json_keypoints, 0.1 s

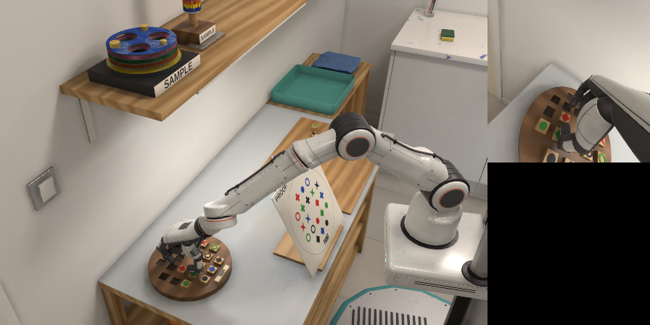R 803 223 799, 3 4 -100, 96 -27 2, 27, tips 23 32 157, 24 97 156, 9 62 100, -14 59 89, -30 55 81. Base. Camera 368 1173 1971, 18 -78 -60, -98 -22 -2
{"arm": {"points": [799.8, 218.1, 919.1, 780.8, 229.1, 798.9, 825.9, 216.5, 799.7], "thumb": [22.7, 31.7, 156.6], "index": [23.7, 97.3, 156.4], "middle": [9.3, 62.4, 99.8], "ring": [-13.9, 58.6, 89.2], "little": [-30.2, 55.3, 81.3]}, "base": [0.0, 0.0, 0.000]}

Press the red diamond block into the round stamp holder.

{"arm": {"points": [813.2, 217.1, 923.1, 793.0, 225.8, 802.8, 838.5, 213.2, 803.5], "thumb": [23.1, 32.6, 154.9], "index": [23.3, 100.5, 155.9], "middle": [8.3, 61.4, 104.6], "ring": [-13.9, 58.6, 91.4], "little": [-29.9, 55.3, 83.0]}, "base": [0.0, 0.1, 0.000]}
